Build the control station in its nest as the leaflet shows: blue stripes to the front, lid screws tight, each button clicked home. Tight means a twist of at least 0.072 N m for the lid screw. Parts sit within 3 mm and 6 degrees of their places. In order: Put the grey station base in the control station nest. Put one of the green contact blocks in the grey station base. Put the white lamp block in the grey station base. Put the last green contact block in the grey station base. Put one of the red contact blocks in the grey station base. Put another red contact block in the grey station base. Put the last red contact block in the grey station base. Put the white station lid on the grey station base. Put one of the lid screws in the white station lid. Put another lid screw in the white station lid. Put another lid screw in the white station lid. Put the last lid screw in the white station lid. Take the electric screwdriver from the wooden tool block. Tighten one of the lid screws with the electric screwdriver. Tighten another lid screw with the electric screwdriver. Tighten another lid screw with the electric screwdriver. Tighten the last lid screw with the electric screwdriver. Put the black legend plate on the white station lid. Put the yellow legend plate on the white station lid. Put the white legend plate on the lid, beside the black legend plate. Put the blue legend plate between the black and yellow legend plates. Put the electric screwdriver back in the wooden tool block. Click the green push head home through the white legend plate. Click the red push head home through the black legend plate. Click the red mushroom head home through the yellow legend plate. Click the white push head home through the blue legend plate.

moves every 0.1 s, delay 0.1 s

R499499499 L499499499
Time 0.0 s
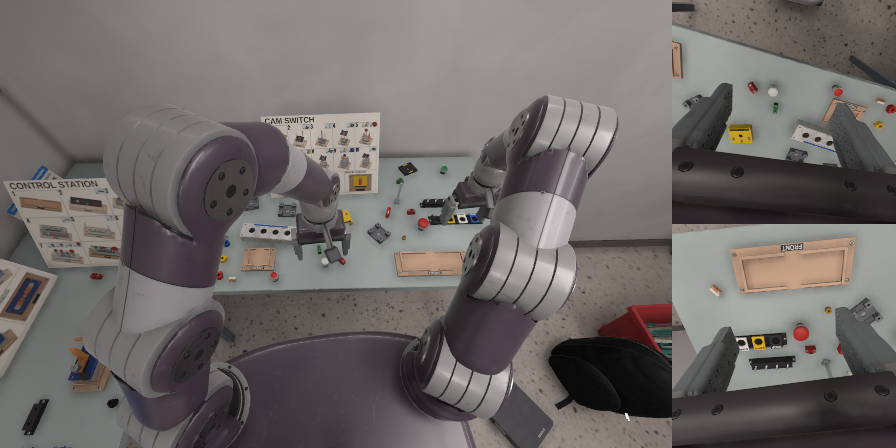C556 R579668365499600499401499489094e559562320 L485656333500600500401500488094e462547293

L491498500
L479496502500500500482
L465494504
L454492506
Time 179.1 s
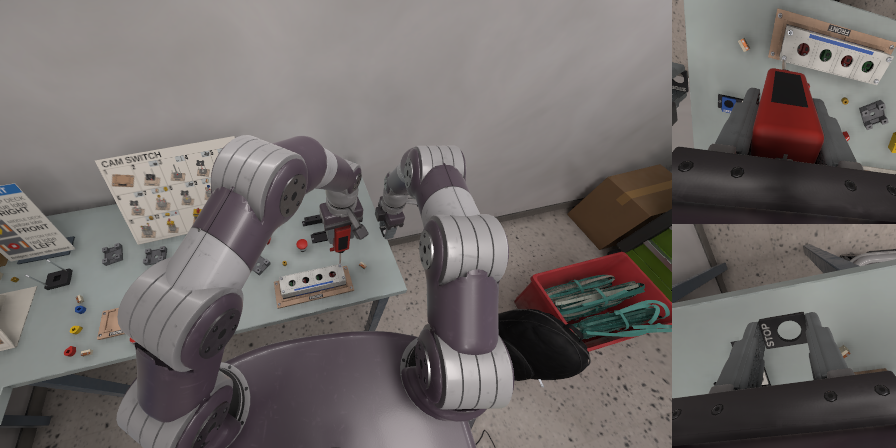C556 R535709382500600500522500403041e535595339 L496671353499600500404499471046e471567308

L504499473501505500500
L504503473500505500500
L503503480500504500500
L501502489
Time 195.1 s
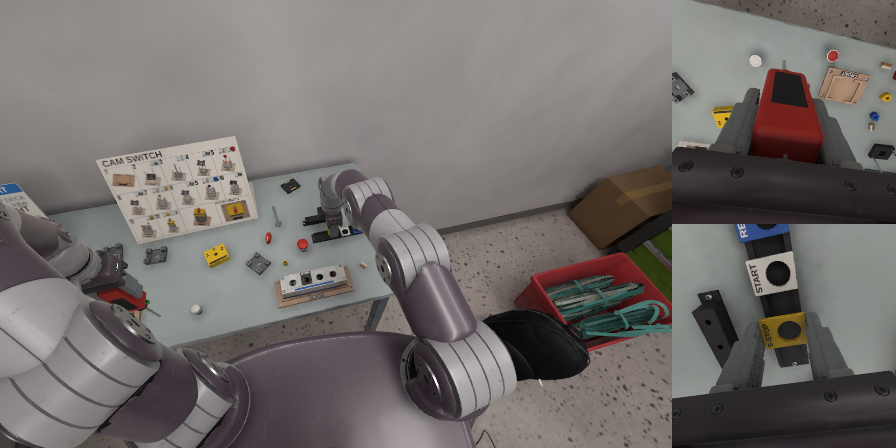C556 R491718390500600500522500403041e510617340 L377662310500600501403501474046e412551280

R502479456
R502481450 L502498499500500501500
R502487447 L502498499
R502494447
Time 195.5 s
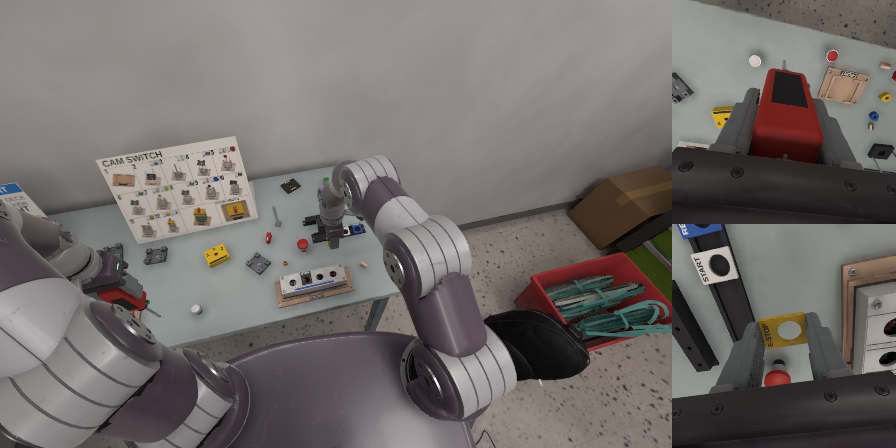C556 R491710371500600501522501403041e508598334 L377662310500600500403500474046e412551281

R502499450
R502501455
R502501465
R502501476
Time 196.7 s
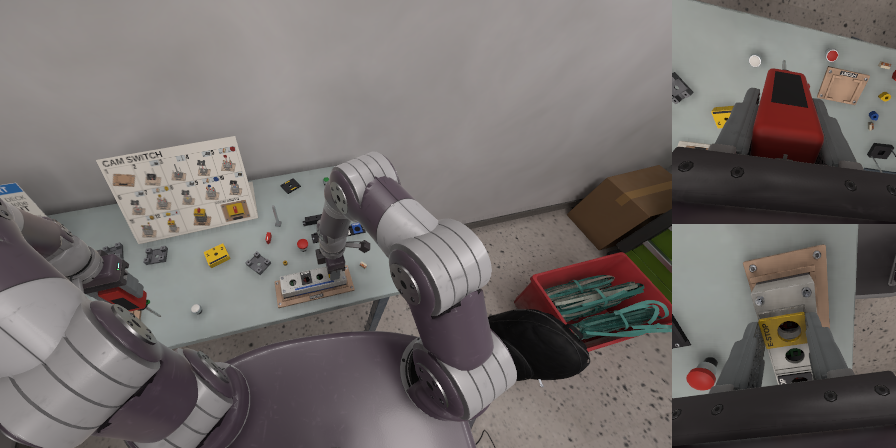C556 R492711348500600500522500403041e505588325 L377662310500600500403500474046e412551281

R501505500
R501502499
R501501498500499500500
hold
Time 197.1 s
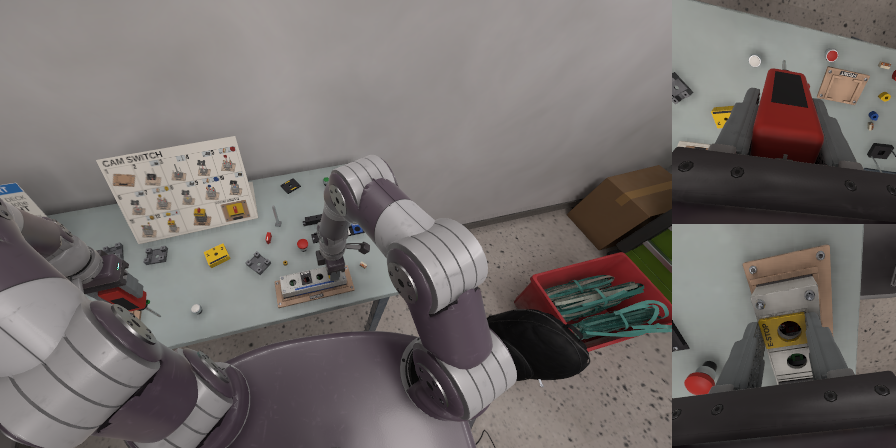C556 R492713348500600501522501403041e504590326 L377662310500600500403500474046e412551281

hold
hold
hold
hold
R502501498
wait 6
R501501498
hold
hold
R502501498
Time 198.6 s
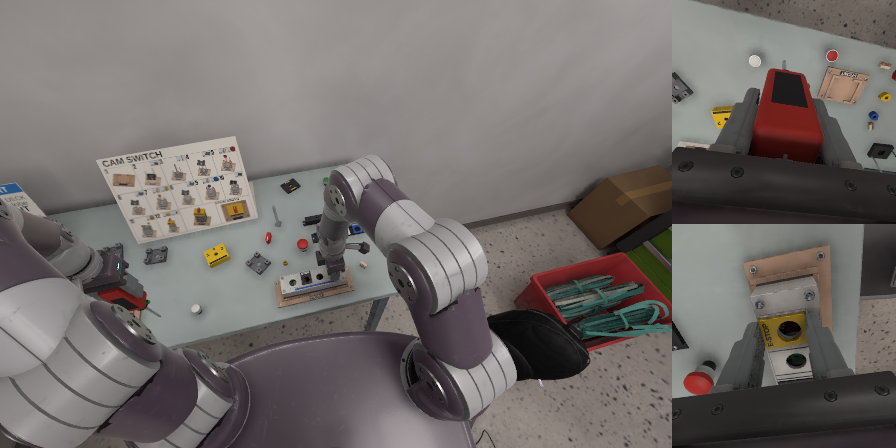C556 R492713348500600501523501403041e504590326 L377662310500600500403500474046e412551281

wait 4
R501499499500500500500
hold
hold
hold
R501499499500500500512
hold
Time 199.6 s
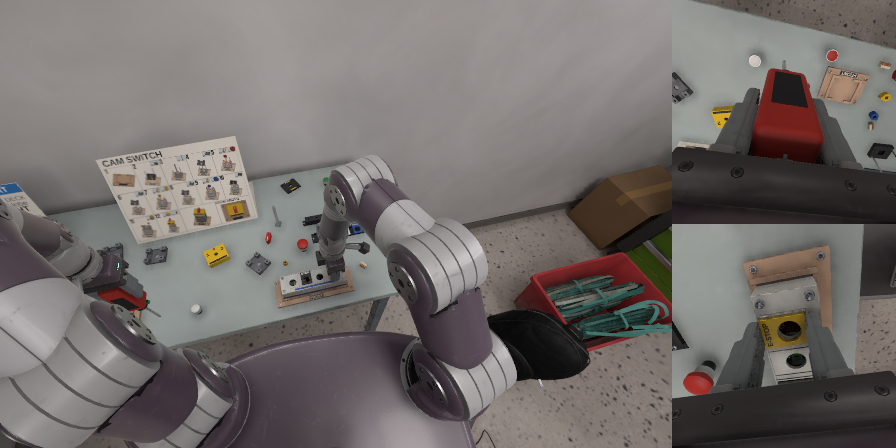C556 R492713348500600500523500403041e504590325 L377662310500600500403500474046e412551281

hold
R502497499
R502493498
R501488498
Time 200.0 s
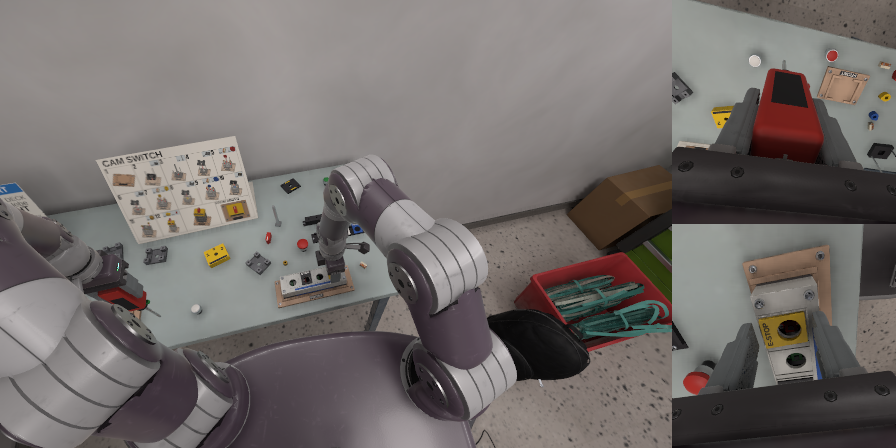C556 R492713348500600500523500403053e504590325 L377662310500600500403500474046e412551281

R501485499500500500503
R504486512
R508488531
R511493545
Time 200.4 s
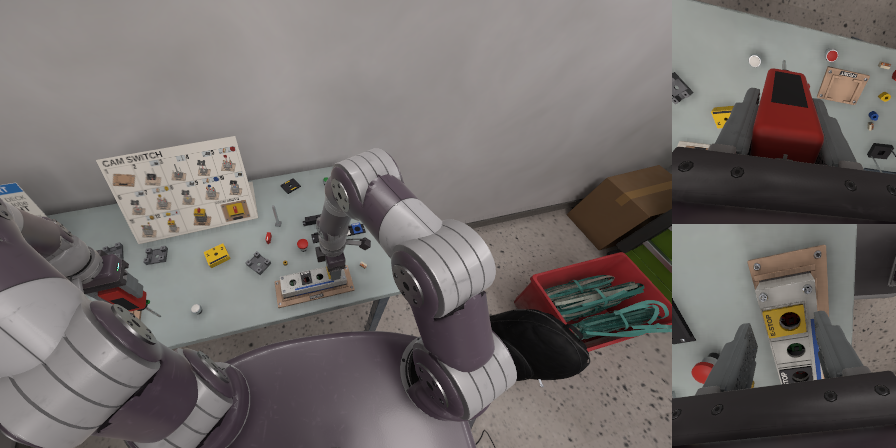C556 R492707350500600501523501403056e506586325 L377662310500600500403500474046e412551281

R511496551
R511502552
R512508552
R511513549
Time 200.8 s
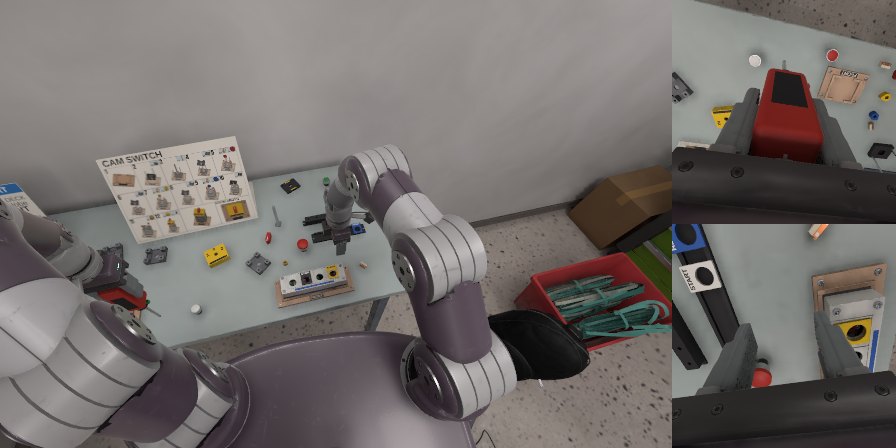C556 R496706370500600499523500403056e511591332 L377662310500600500403500474046e412551281

R510515545
R509513536
R507510525
R504505513
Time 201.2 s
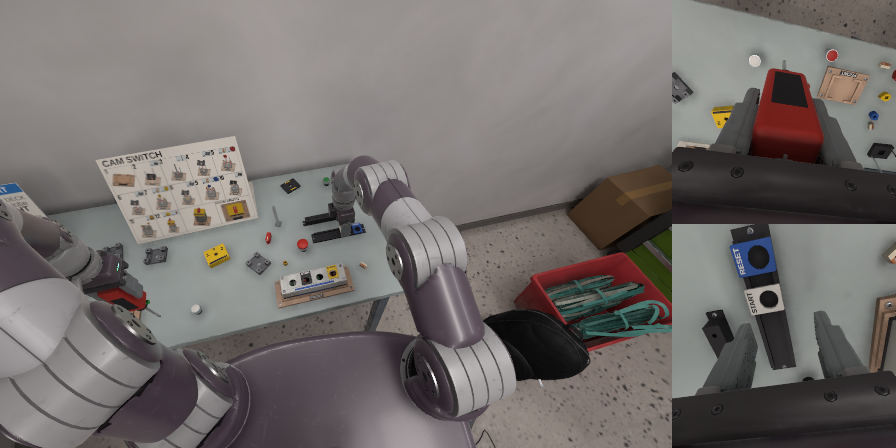C556 R500712389500600499523499403056e515607340 L377662310500600500403500474046e412551280

R501502504
R500500500
hold
hold
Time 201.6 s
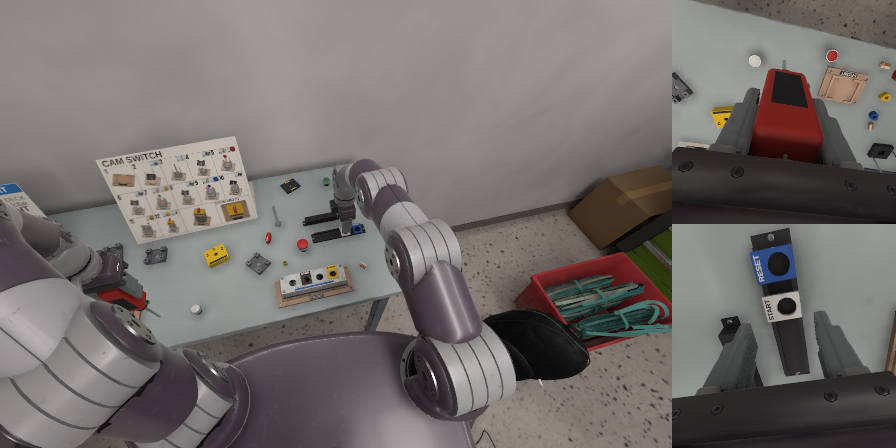C556 R501714393500600500523500403056e516611341 L377662310500600500403500474046e412551281

R502505500
R504513500
R504519500
R504520500
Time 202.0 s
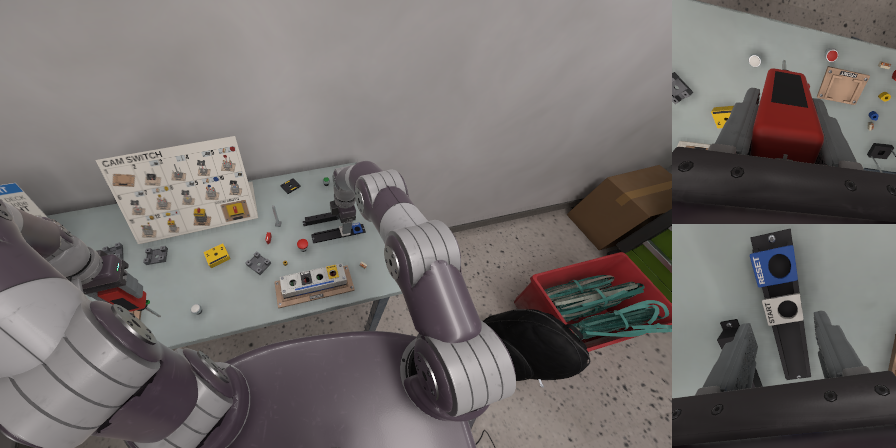C556 R501716393500600500523500403056e516614342 L377662310500600500403500474046e412551281

R503518500
R502514499
R501508499
hold
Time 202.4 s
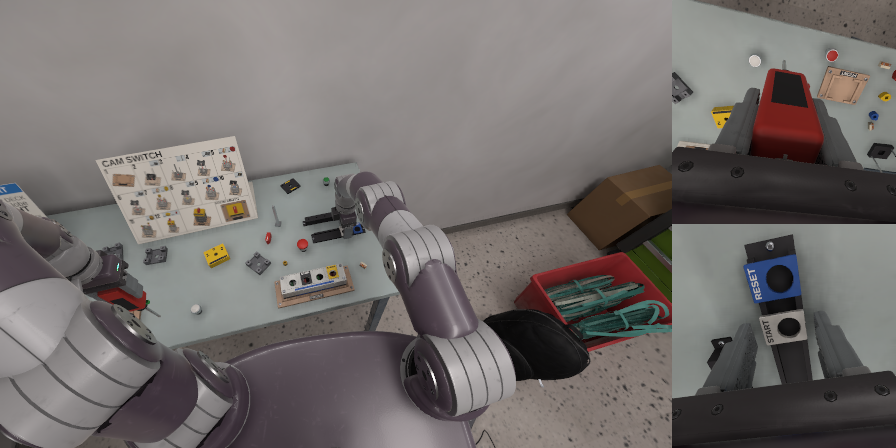C556 R502724393500600500523500403056e516622342 L377662310500600500403500474046e412551280

hold
R501499499500500500460
R501499499500500500460
R501499499500500500460
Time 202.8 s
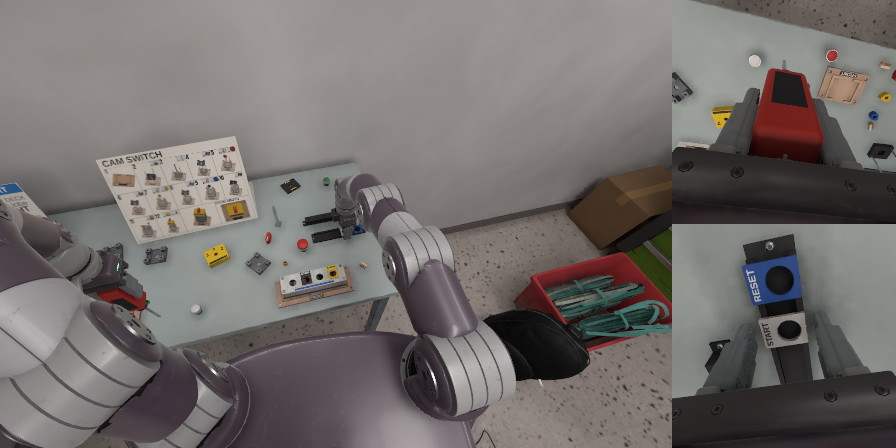C556 R502725393500600500523500403052e516623342 L377662310500600500403500474046e412551281

R501499499500500500490
R501499499500500500490
R501499499500500500490
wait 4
R501495499
R501490499
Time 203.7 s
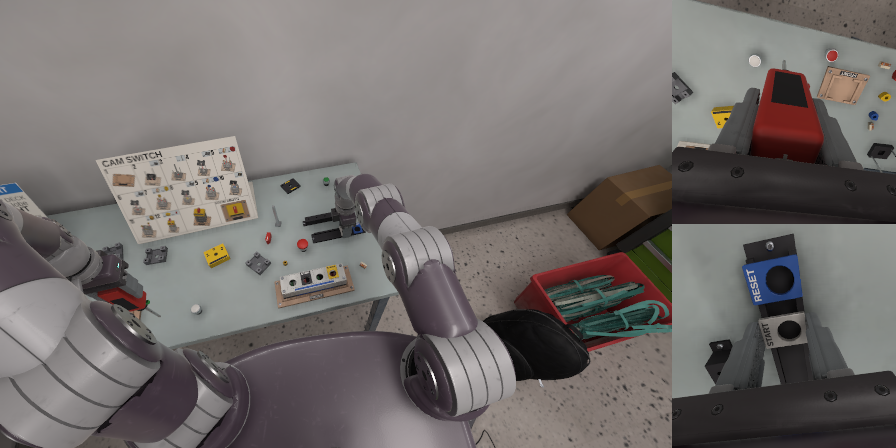C556 R502725394500600500523500403041e516623342 L377662310500600500403500474046e412551281

R502483498
R500479496
R491478485
R481479473
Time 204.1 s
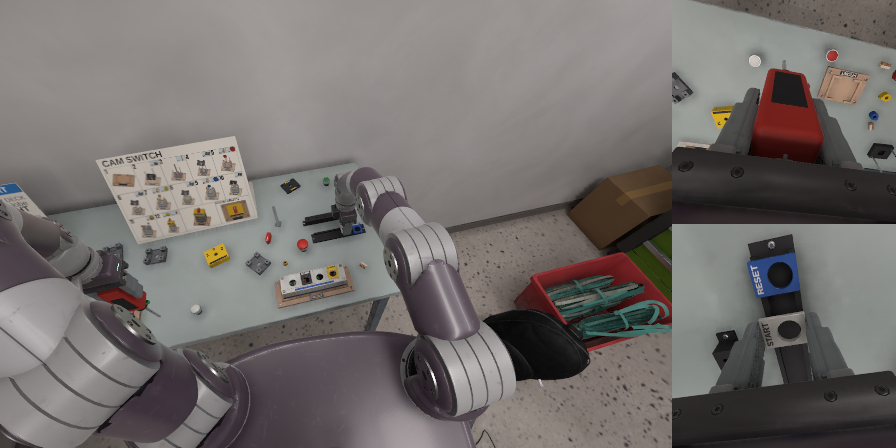C556 R502719393500600500523500403041e516616341 L377662310500600500403500474046e412551281

R474480464
R471481460
R470483458
R469486457
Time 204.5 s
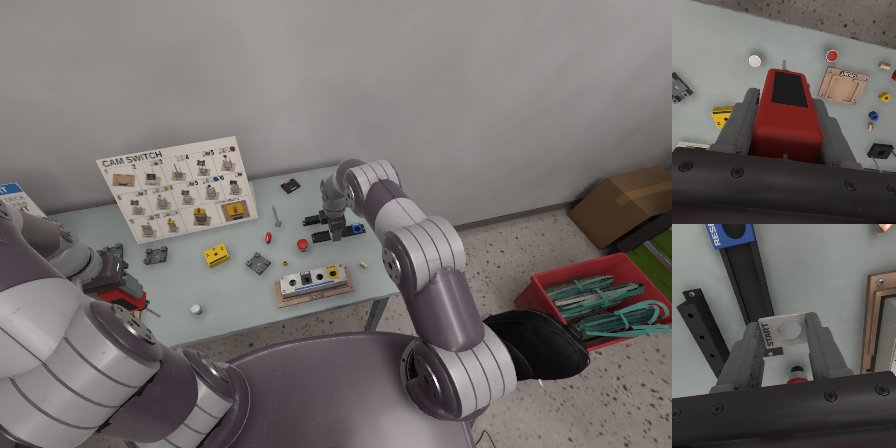C556 R491711380501600501523501403041e509601336 L377662310500600500403500474046e412551281

R468492456499500501500
R468497456
R468501456
R468503456
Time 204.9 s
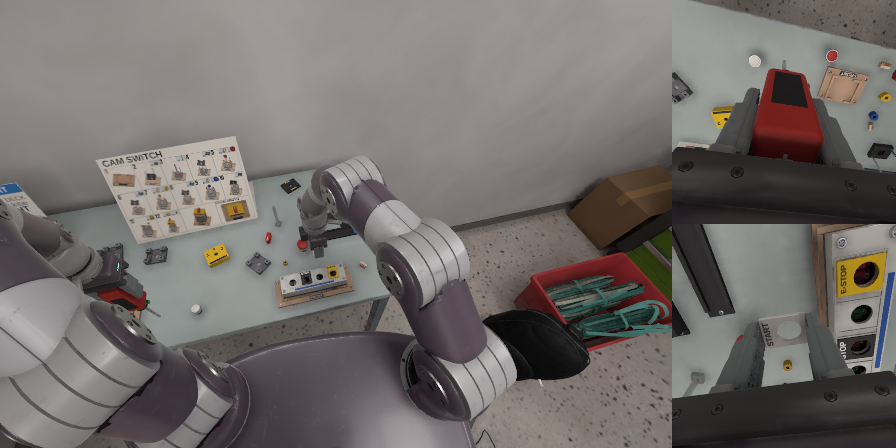C556 R478707362500600501523501403041e499593327 L377662310500600500403500474046e412551281

R470505458
R473505462
R480505471
R487503481
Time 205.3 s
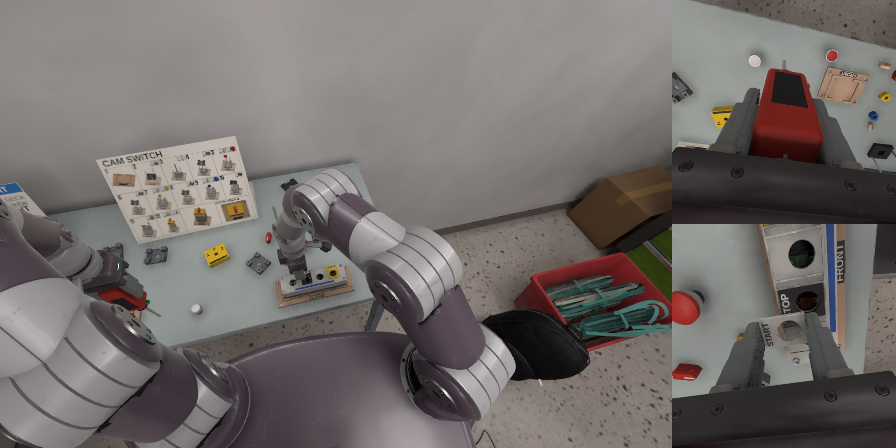C556 R465709345501600501523500403041e490592318 L377662310500600500403500474046e413551281

R494502490
hold
hold
hold
